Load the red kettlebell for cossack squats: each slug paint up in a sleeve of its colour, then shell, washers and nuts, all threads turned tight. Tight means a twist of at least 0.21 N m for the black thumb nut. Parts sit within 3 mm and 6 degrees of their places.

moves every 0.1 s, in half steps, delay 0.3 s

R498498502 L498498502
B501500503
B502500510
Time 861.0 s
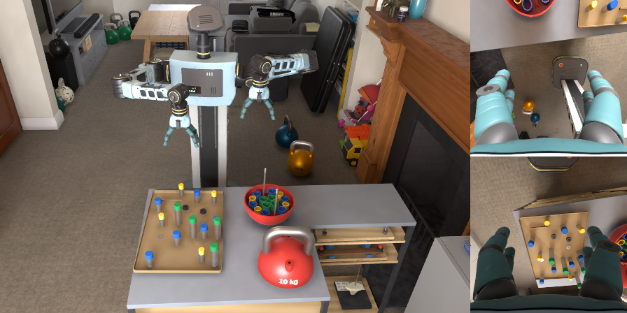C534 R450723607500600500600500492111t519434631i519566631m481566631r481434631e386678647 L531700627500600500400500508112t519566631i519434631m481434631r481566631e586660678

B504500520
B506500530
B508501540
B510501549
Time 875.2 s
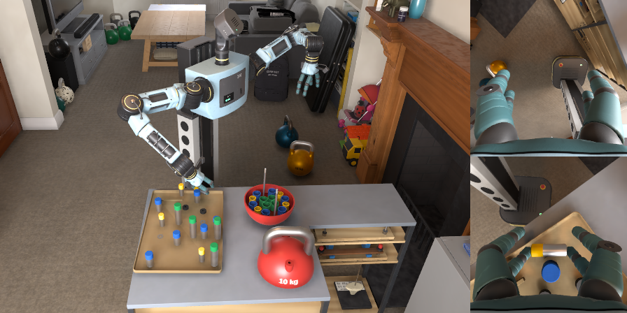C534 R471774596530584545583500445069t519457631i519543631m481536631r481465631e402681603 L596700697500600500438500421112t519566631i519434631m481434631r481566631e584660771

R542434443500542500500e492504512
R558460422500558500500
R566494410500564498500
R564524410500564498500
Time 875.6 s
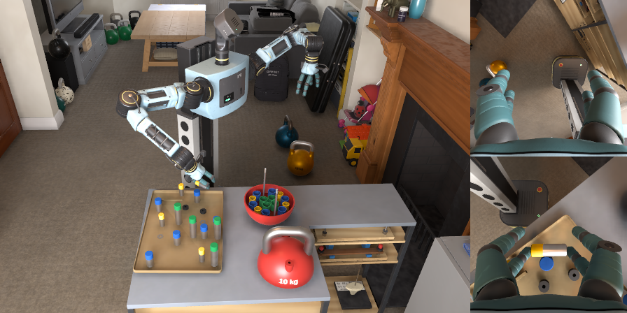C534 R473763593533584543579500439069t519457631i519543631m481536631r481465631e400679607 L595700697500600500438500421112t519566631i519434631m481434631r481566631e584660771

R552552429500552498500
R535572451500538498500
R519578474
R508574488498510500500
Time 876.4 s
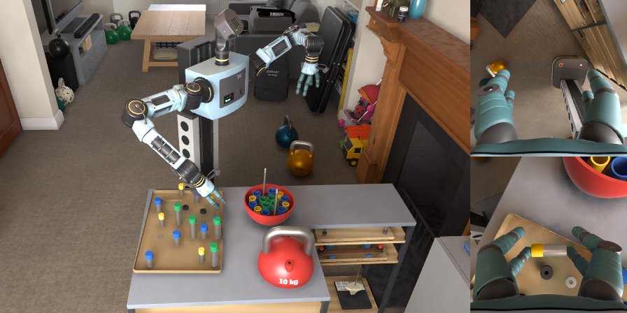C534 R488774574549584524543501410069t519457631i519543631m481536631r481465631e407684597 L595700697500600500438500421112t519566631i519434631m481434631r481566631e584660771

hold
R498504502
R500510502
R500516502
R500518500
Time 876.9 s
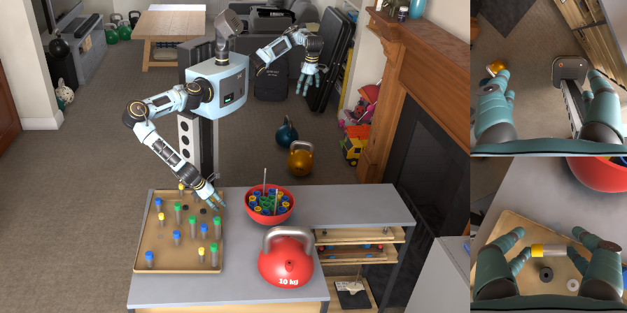C534 R488776574549584524543500410069t519457631i519543631m481536631r481465631e409685595 L595700697500600500438500421112t519566631i519434631m481434631r481566631e584660771

R500518500
R498516502
R498510502
hold
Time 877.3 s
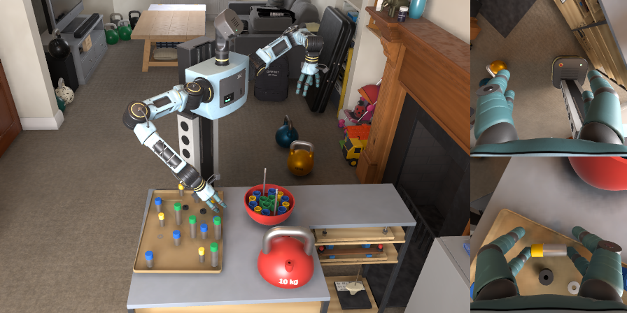C534 R488779574549584524543500410069t519457631i519543631m481536631r481465631e410686594 L595700697500600500438500421112t519566631i519434631m481434631r481566631e584660771

hold
hold
R500500502m500498500r500501500
Rm500499500
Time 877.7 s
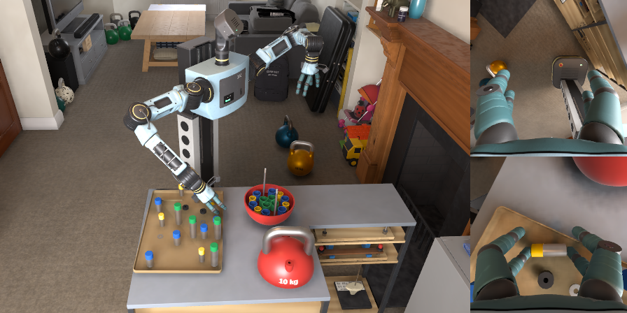C534 R488781574549584524543500410069t519457631i519543631m481536631r481465631e411686593 L595700697500600500438500421112t519566631i519434631m481434631r481566631e584660771

Rt500499500i500501500m500501500r500499500
Rt500496500i500504500m500503500r500498500
Rt500497500i500503500m500504500r500497500
Rt500499500i500502500m500503500
Rm500506500r500493500
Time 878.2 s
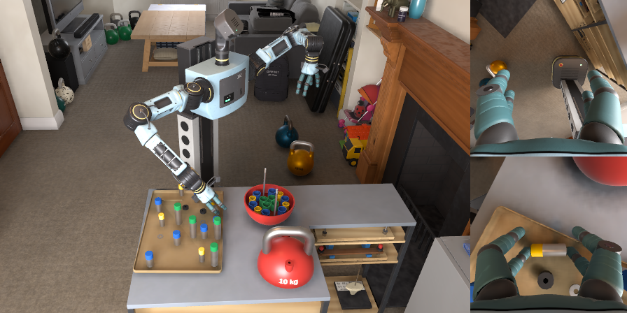C534 R488781574549584524543500410069t519457631i519543631m481537631r481463631e411686593 L595700697500600500438500421112t519566631i519434631m481434631r481566631e584660771

hold
hold
hold
hold
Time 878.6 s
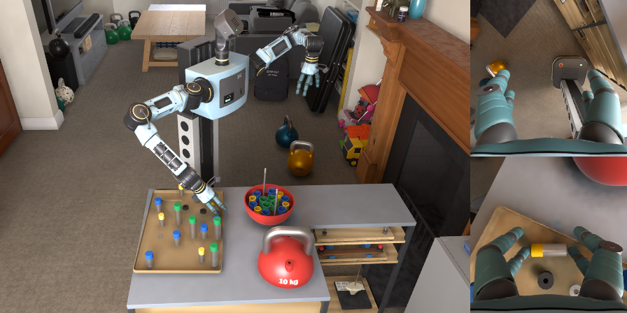C534 R488781574549584524543500410074t519455631i519545631m481543632r481458631e411686593 L595700697500600500438500421112t519566631i519434631m481434631r481566631e584660771

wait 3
R498496500
R498482500
R498464500
R500452502
R501450504
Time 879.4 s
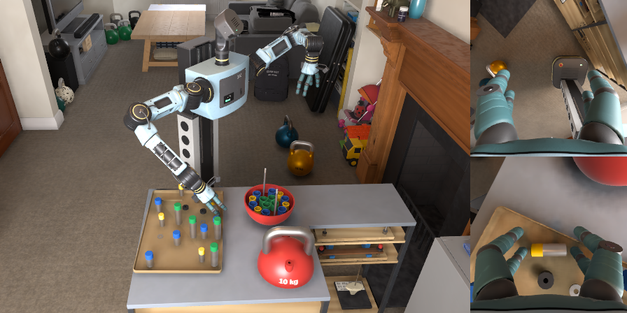C534 R488781574549584524543500410074t519455631i519545631m481544631r481455631e411686593 L595700697500600500438500421112t519566631i519434631m481434631r481566631e584660771

R500462502
hold
hold
hold
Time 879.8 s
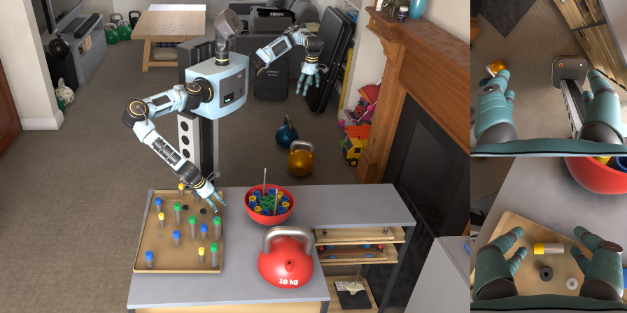C534 R488774574549584523543500410074t519455631i519545631m481544631r481455631e408684596 L595700697500600500438500421112t519566631i519434631m481434631r481566631e584660771

hold
R499498504498484502500t500512500i500488500m500489500r500511500
R498498509495464507500
R496498513492440510500t500512500i500488500m500489500r500511500
R495500515490424512500t500512500i500488500m500489500r500512500
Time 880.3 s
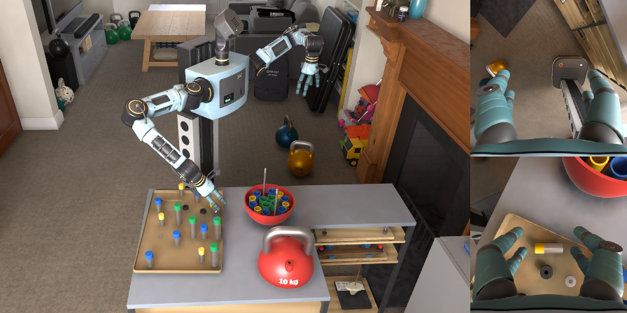C534 R488772574549584524543500410074t519455631i519545631m481544631r481455631e408684597 L595700697500600500438500421112t519566631i519434631m481434631r481566631e584660771

R493500518488414512500t500503499i500495499m500495499r500505499
R493500516486410513500t500512498i500482496m500481496r500519496
R491498516483410509500t500502499i500497499m500496499r500504499
R489498516481410508500t500513497i500482495m500482495r500518495
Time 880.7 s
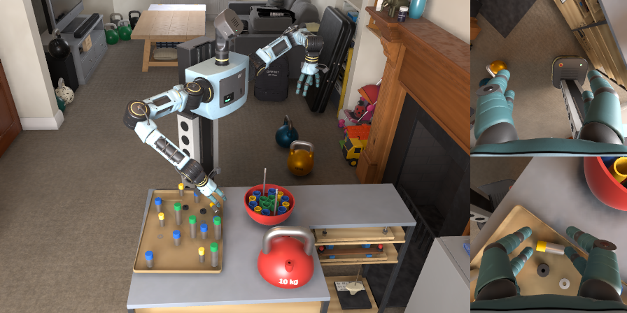C534 R487772576535587534570500428044t519471631i519531631m481531632r481469632e412686592 L595700697500600500438500421112t519566631i519434631m481434631r481566631e584660771

R487498517481410506500t500499501i500502501m500501501r500498501
R487500517480408504500i500503502m500504502r500496502
R487500515480408502500
R486500513482412499500
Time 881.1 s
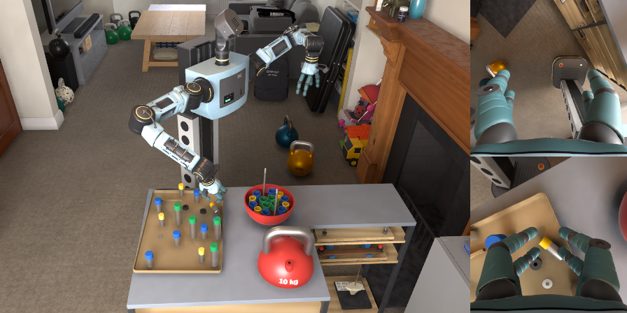C534 R485772578515591538594499465028t519477630i519522629m481522630r481479629e416687588 L596700697500600500438500421112t519566631i519434631m481434631r481566631e584660771

R487500509484422499500m500502500
R489500508485434499500
R493500505491456498500
hold
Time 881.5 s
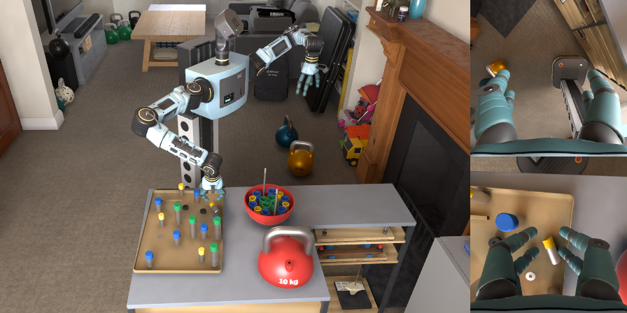C534 R482773581495596529598499521032t519475631i519524631m481525631r481475631e419688586 L596700697500600500438500421112t519566631i519434631m481434631r481566631e584660771

hold
R498498500
hold
hold
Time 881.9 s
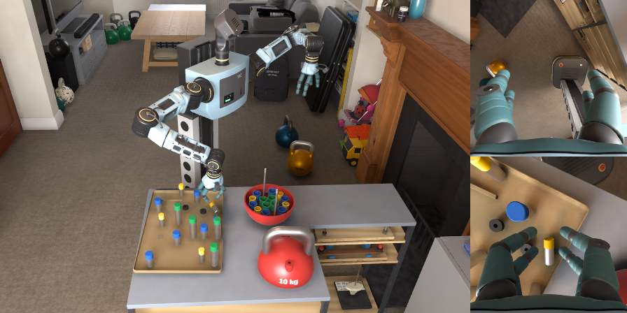C534 R481773581490597522590500543033t519475631i519524631m481525631r481475631e419688586 L596700697500600500438500421112t519566631i519434631m481434631r481566631e584660771

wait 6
R500516502
R500532502500502500500
R500542502
R500542502
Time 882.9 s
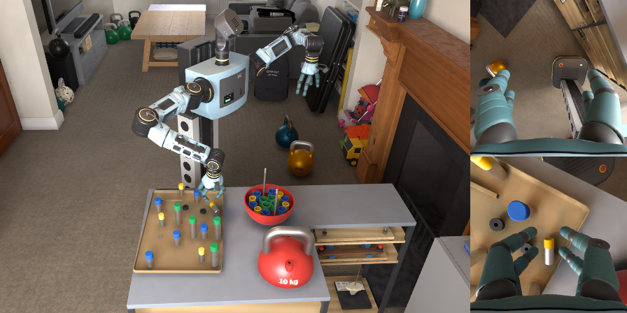C534 R481773581490597522590500544033t519475631i519525631m481525631r481475631e419688586 L596700697500600500438500421112t519566631i519434631m481434631r481566631e584660771

R500538502
R500532502
R500522502
hold
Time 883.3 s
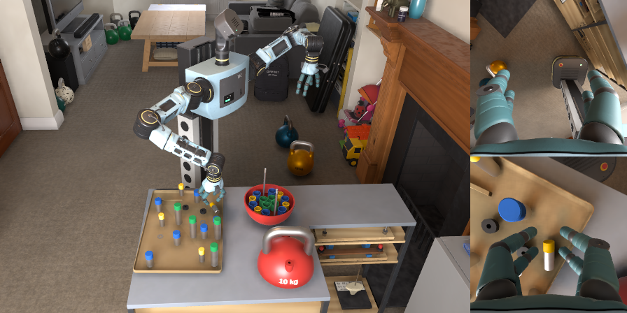C534 R481778581490597522590500543033t519475631i519525631m481525631r481475631e421690585 L596700697500600500438500421112t519566631i519434631m481434631r481566631e584660771

hold
hold
hold
Rm500491500r500510500
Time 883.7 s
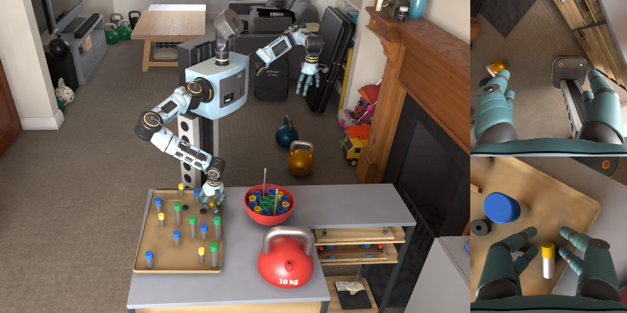C534 R482783581490597522590500543033t519475631i519525631m481525631r481475631e423691584 L596700697500600500438500421112t519566631i519434631m481434631r481566631e584660771

hold
Rm500491500
hold
Rm500496500r500505499
Rm500494499r500507498
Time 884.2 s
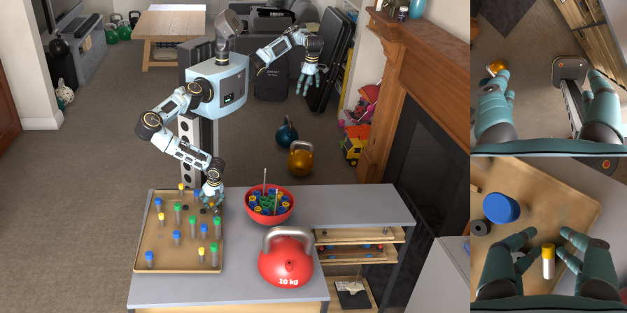C534 R482783581490597522590500543033t519475631i519525631m481519631r481482632e423691584 L596700697500600500438500421112t519566631i519434631m481434631r481566631e584660771

Rm500492499r500509497
Rm500490498r500510496
Rm500489497r500511496
Rm500488495r500511495
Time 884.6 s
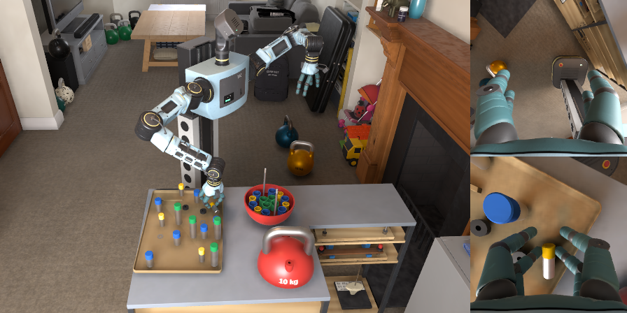C534 R482783581490597522590500543033t519475631i519525631m481517632r481483632e423691584 L596700697500600500438500421112t519566631i519434631m481434631r481566631e584660771

hold
hold
R500490500
R500480500
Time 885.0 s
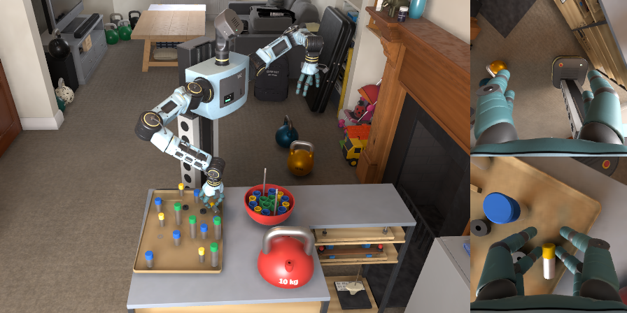C534 R482783581490597522590500543033t519475631i519525631m481516632r481483631e423691584 L596700697500600500438500421112t519566631i519434631m481434631r481566631e584660771

R502470498
R501466496
R504466491
R504468489
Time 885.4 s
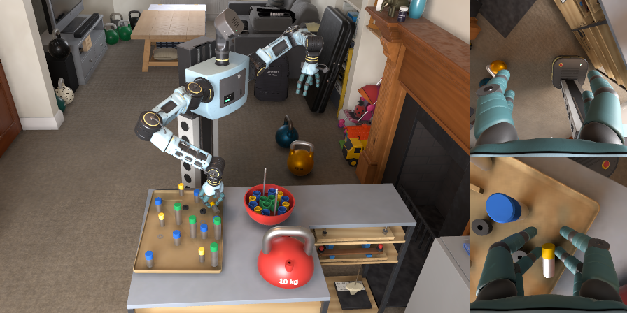C534 R482781581490597522590500543033t519475631i519525631m481516632r481483631e422691584 L596700697500600500438500421112t519566631i519434631m481434631r481566631e584660771

R506472487
R507476484
R509482482
R509484482
